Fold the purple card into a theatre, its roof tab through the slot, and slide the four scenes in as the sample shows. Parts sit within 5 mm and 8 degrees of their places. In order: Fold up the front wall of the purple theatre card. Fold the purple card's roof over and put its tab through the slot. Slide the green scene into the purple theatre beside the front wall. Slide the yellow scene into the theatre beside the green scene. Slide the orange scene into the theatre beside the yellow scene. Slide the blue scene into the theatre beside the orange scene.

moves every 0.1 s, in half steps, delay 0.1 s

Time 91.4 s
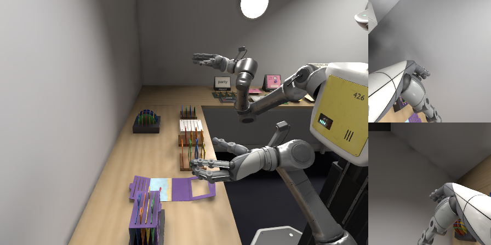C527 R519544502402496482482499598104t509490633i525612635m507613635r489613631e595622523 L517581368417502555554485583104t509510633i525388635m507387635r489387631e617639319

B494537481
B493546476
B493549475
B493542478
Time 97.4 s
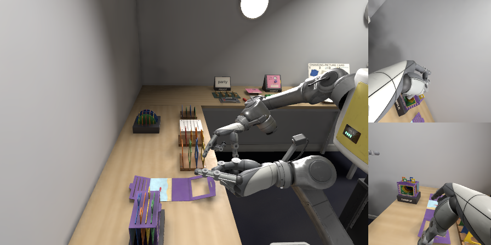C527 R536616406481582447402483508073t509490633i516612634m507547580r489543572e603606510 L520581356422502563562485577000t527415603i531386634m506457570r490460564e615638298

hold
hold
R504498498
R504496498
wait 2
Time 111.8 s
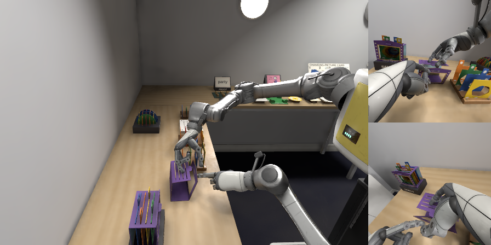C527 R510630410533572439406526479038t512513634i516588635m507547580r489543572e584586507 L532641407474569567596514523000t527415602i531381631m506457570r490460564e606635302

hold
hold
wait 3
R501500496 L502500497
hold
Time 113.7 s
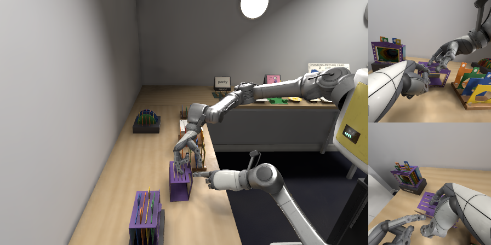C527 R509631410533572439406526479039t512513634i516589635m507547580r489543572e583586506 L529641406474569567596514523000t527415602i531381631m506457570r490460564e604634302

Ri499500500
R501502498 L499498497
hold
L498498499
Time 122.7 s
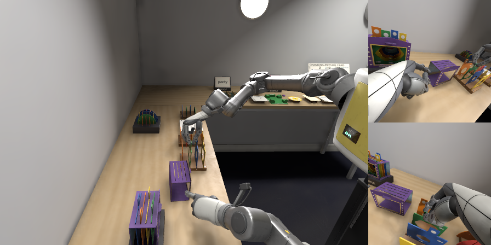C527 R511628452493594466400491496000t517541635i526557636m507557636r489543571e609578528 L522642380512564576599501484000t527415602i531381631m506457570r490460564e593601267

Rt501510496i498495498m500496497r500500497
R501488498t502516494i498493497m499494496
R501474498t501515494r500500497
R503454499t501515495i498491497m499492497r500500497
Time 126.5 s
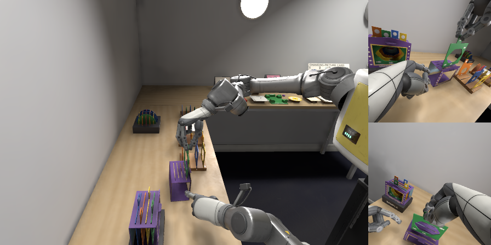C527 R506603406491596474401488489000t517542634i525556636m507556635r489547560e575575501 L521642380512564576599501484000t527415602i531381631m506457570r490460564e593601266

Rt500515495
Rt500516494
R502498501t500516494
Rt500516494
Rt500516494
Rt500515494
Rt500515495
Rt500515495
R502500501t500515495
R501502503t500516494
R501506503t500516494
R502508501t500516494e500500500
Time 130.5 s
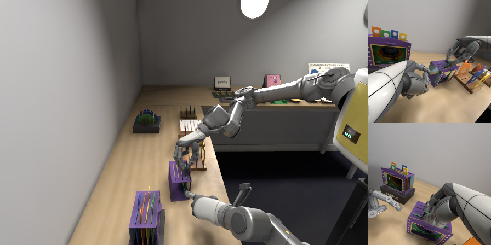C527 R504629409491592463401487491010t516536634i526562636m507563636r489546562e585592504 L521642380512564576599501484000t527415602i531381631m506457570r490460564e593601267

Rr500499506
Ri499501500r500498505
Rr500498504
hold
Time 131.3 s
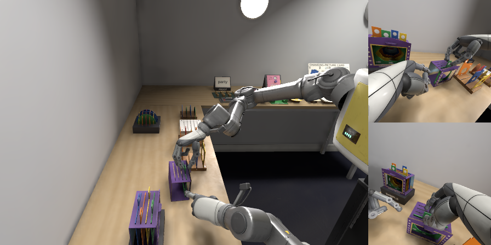C527 R504626410491592463401487491015t516535634i525566636m507566636r489543571e584591505 L521642380512564576599501484000t527415602i531381631m506457570r490460564e593601267

R514450533494500498500
R527462561488500497500
R538482588483500496500e570468575
R542494603482502498500e586460581
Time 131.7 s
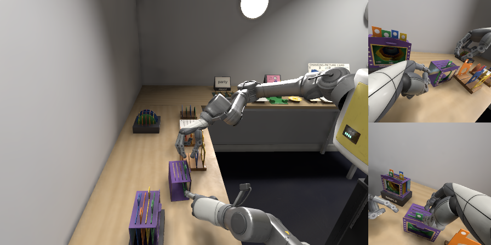C527 R509619422493589456401488492016t516535634i525566636m507567636r489543571e594584517 L521642380512564576599501484000t527415602i531381631m506457570r490460564e593601267

R541496604483502496500e587456572
R541496601482500495500e586452562
R540496599482500495500e585440556
R542494600483502496500e579428548
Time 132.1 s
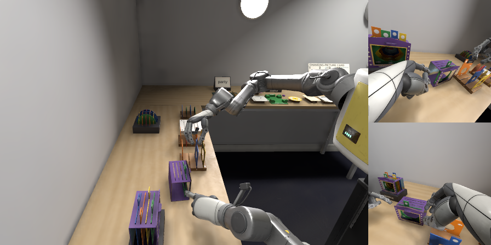C527 R517618441494584445401489494016t516535634i525566636m507567636r489543572e609577528 L521641380512564576599501484000t527415602i531381631m506457570r490460564e593601267

R540496599483502496500
R536500586488500497500
R529502572492500497500
R521502548
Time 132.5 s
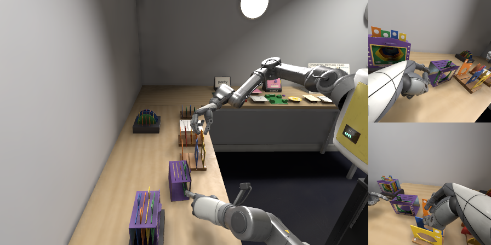C527 R525618463496577436400491496016t516535634i525566636m507567636r489543572e626556537 L522641380512564576599501484000t527415602i531381631m506457570r490460564e593601267

R514502526498500499500
R509500511
hold
hold
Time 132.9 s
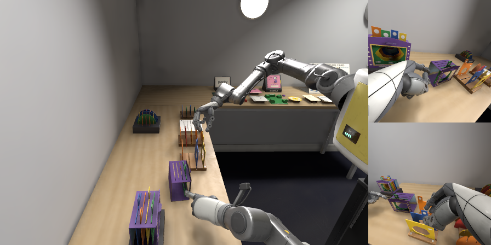C527 R527618467496576436400491496016t516535634i525566636m507567636r489543572e628552538 L521642380512564576599501484000t527415602i531381631m506457570r490460564e593601267

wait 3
R502500494
R503500492
hold
hold
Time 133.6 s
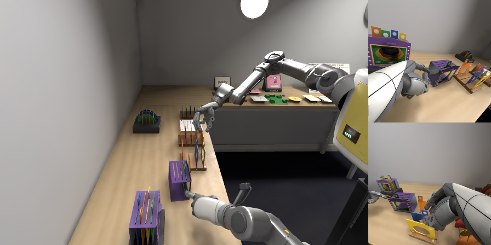C527 R527619466496576436400492496016t516535634i525566636m507567636r489543572e628553538 L521642380512564576599501484000t527415602i531381631m506457570r490460564e593601267

R502508497
R501520498
R501530498
R501536498
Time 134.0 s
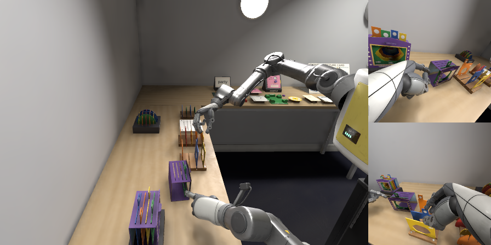C527 R526622466496576436400492496016t516535634i525566636m507567636r489543572e628556538 L521642380512564576599501484000t527415602i531381631m506457570r490460564e593601267

R502534497
R501524498
R504512498
hold
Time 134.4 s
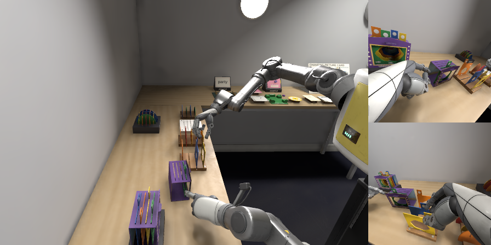C527 R526629466496576436400492496016t516535634i525566636m507567636r489543572e627561537 L521642380512564576599501484000t527415602i531381631m506457570r490460564e593601267

hold
Rt500502500i500498500m500497500
Rt501505500i500494500m500494500
hold
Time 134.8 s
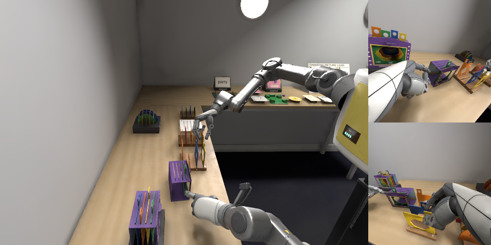C527 R526629466496576436400492496013t516536634i525565636m507565636r489543572e627561537 L521642380512564576599501484000t527415602i531381631m506457570r490460564e593601267

Rt501505500i500494499m500494499
Rt501504500i500494499m500494499
Rt501504500i500495500m500495500
Rt501504500m500496500
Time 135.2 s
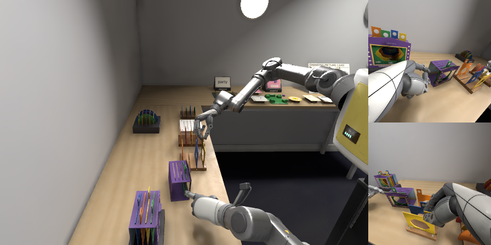C527 R526629466496576436400492496001t517541634i526558635m507558635r489543572e627561537 L521642380512564576599501484000t527415602i531381631m506457570r490460564e593601267

Rt500504498i500499499m500500499
R502496497t501510496i499497497m500497497r500500497
R502488497t502515494i498494497m500495496
R502476497t501514495r500500497
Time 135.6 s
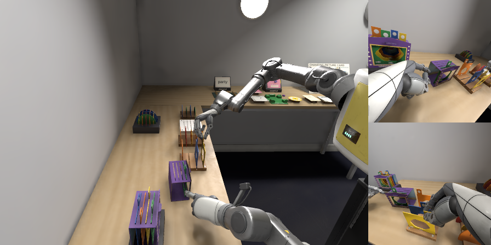C527 R526628466496576436400492496000t517543634i526557635m507557634r489544569e627561538 L521642380512564576599501484000t527415602i531381631m506457570r490460564e593601267

R501458498t501513495m499494497r500500497
R504440498t501513495r500500497
R504418498t501513495i499493497r500500497
R502402497t501513496r500501497
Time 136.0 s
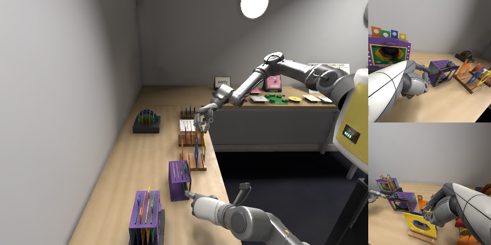C527 R526616466496576436400492496000t517543634i525557635m506556634r489544566e628550538 L521642380512564576599501484000t527415602i531381631m506457570r490460564e593601267

R503394495t501513496r500501497
R502394494t501513495i498493497r500501497
R484410477499498502500t501513495r500501497
R466434458499494504500t501513495
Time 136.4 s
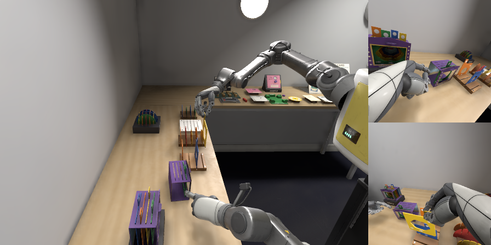C527 R525594464496576435400491496000t517543634i525557635m506557634r489545562e630538537 L522641380512564576599501484000t527415602i531381631m506457570r490460564e593601267

R445468437499492504500t501513495r500501498e431540488
R432496426499492504500t500513495r500501499
R428510421499492504500t500513495
R432510421499492504500t500513495m500495498
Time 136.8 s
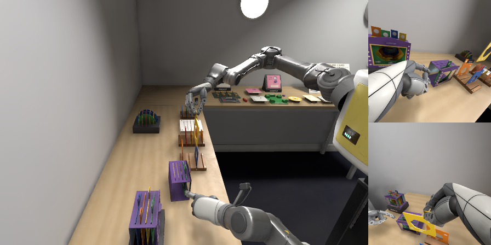C527 R511592450498576435401488490000t517543634i525557635m506557634r489546560e613549533 L521642380512564576599501484000t527415602i531381631m506457570r490460564e593601267

R441510430t500513495
R450510441501498503500t500513495
R466510458t500513495
R479506474t500513495
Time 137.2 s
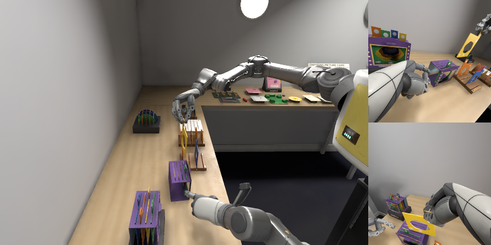C527 R500594437499576435402487486000t517543634i525557635m507557635r489546560e598558525 L521642380512564576599501484000t527415602i531381631m506457570r490460564e593601266

R492502490t500513495
Rt500513495
Rt500513495
Rt500513495
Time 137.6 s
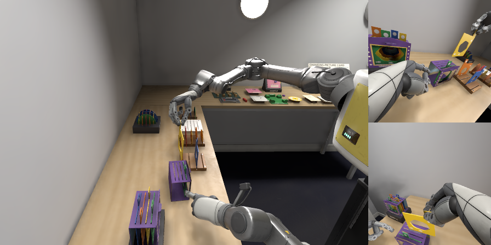C527 R498594436499576435402487487000t517543634i525557635m507557635r489546560e597559525 L522641380512564576599501484000t527415602i531381631m506457570r490460564e593601266

Rt500512495
Rt500512495
Rt500513495
R502498501t500513495
Rt500513495
Rt500513495
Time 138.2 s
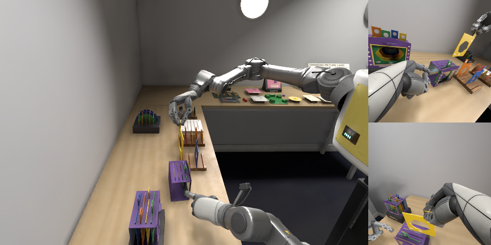C527 R498594436499576435402487487000t517543633i525557635m507557635r489546560e597559525 L521642380512564576599501484000t527415602i531381631m506457570r490460564e593601266

Rt500513495
Rt500513495
R504496493502500501500t499513495
R506494487504502501500t499513495
R508492474509502501500t499513495
R509490458515502503500t499513495
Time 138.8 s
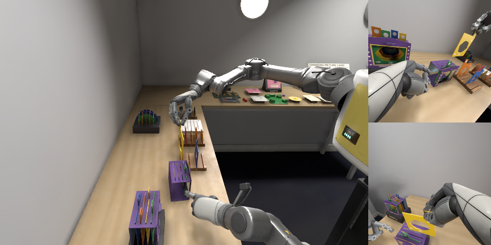C527 R499594435498577436402487487000t517543633i525557635m507557635r489546560e597559524 L521642380512564576599501484000t527415602i531381631m506457570r490460564e593601266

R509496446517502504500t499512496
R509510446512504503500t499512496
R509522453506502502500t499512496
R507528464t499513495
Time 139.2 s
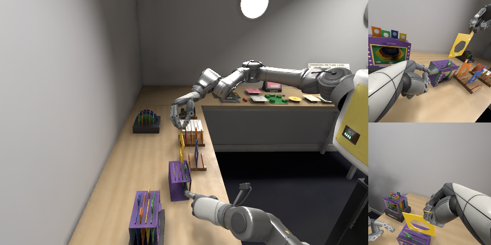C527 R500595426495583444402486488000t517543634i525557635m507556635r489546560e591563520 L521642380512564576599501484000t527415602i531381631m506457570r490460564e593601266

R505526474t499513495
R503520485t499513495
R504514491t499512495
R503510492t499512495
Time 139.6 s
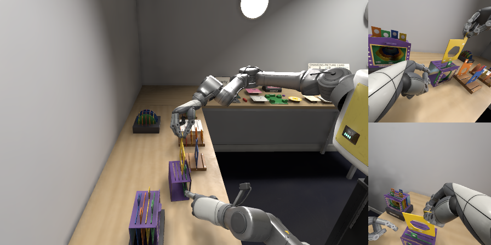C527 R500601420495583445402486488000t517543634i525557635m507556635r489546560e588569517 L521642380512564576599501484000t527415602i531381631m506457570r490460564e593601266

R503506495t499512495
Rt499513496
Rt499513496
Rt499513496
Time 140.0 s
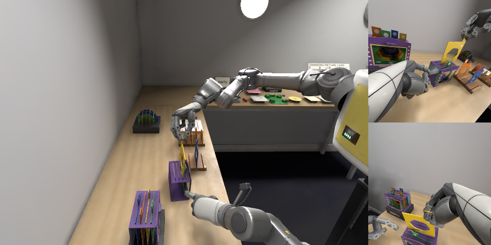C527 R501602419495583445402486488000t517543634i525557635m507556634r489546560e588570517 L521642380512564576599501484000t527415602i531381631m506457570r490460564e593601266

Rt499513495
R501500498t499512495
R503502499t499512495
R503506499t499512495
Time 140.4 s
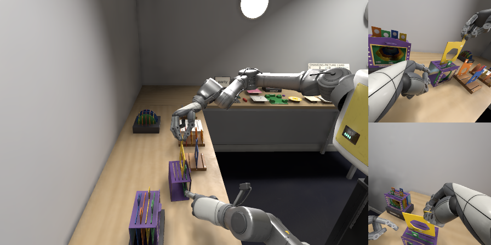C527 R500602419495583445402486488000t517543633i525557635m507556635r489546560e588570517 L521642380512564576599501484000t527415602i531381631m506457570r490460564e593601266

R503510499t499512496
R503508499t499512496e494498494
Rt498512496e497492498
R503498499t498513496
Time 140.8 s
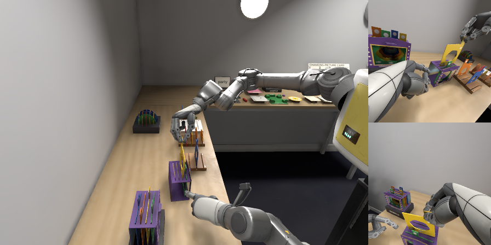C527 R500604419495583445402486488000t517543634i525557635m507556635r489546560e588571517 L521641380512564576599501484000t527415602i531381631m506457570r490460564e593601266

Rt498512495
Rt498512495
R502502497501500498500t498512495
R502508494t498512496
R501516498498500499500t498512496
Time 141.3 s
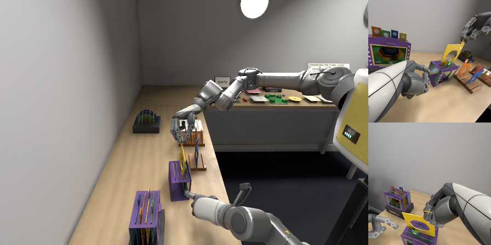C527 R500605419496584445402487488000t517543633i525557635m507556635r489546560e588570516 L521642380512564576599501484000t527415602i531381631m506457570r490460564e593601267

R500526507493500500500t498512496
R498538513487500498500t498512496
R497550519482500498500t498512496
R496560517484498499500t498512496
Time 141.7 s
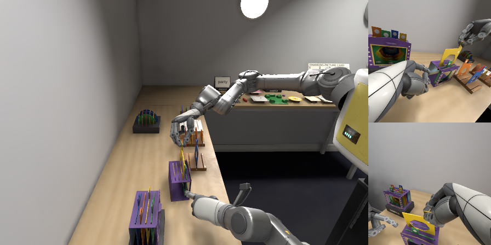C527 R500612421497580440401487489000t517543634i525557635m507556635r489546560e591576517 L521642380512564576599501484000t527415602i531381631m506457570r490460564e593601267

R499566509491500499500t498512495
R499562502t498512495
R500550500t498512495
R501534498499500502500t498512496
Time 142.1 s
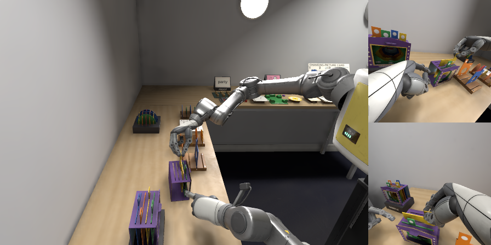C527 R499624422498576435401488489000t517543633i525557635m507556635r489546560e593583516 L521642380512564576599501484000t527415602i531381631m506457570r490460564e593601267

R501522498t498512496
R503512499t498512496
Rt498512496
Rt499506498i499496499m500497499
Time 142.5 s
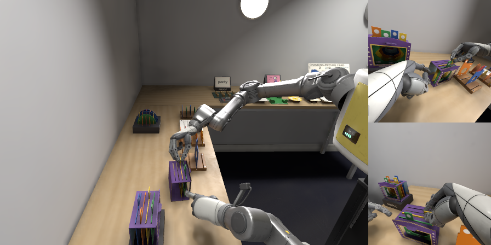C527 R499630422497576435401487489000t517543634i525557635m507556635r489546560e593587515 L521642380512564576599501484000t527415602i531381631m506457570r490460564e593601267

Rt500499500i500499500m500499500
Ri500501500m500501500
hold
Rt500500499i500502500m500502500
Rt500499500
